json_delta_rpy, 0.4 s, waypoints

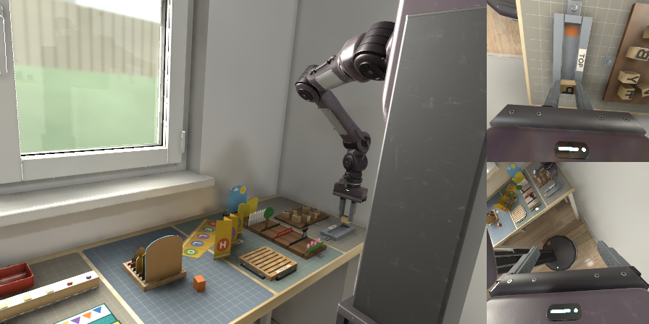R 373 -113 470, 0 54 -84, 93 -31 -19, 110. L 395 448 54, 0 -1 -100, -13 99 -1, 27. Base. Camera -612 -185 486, 60 76 -23, 79 -60 9

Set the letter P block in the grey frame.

{"right": {"position": {"x": 0.5, "y": -0.1, "z": -0.2}, "rotation": {"roll": 0.0, "pitch": 0.1, "yaw": 0.0}}, "left": {"position": {"x": 1.1, "y": -0.9, "z": -17.6}, "rotation": {"roll": 0.6, "pitch": 0.1, "yaw": -0.1}, "grip": 0.15}, "base": {"forward": 0.0, "left": 0.1, "turn_left": 0.0}}
